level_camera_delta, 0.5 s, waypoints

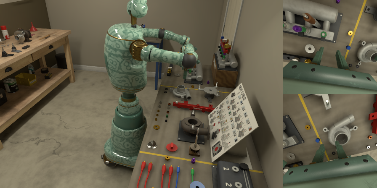R 337 710 1494, 0 100 0, -30 -1 -95, 35. L 373 700 1687, 13 99 -3, -23 0 -97, 41. Base. Camera 851, 0 50 86, 100 0 0

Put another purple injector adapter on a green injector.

R500500501500500500500 L501500501500500500499 B473428478
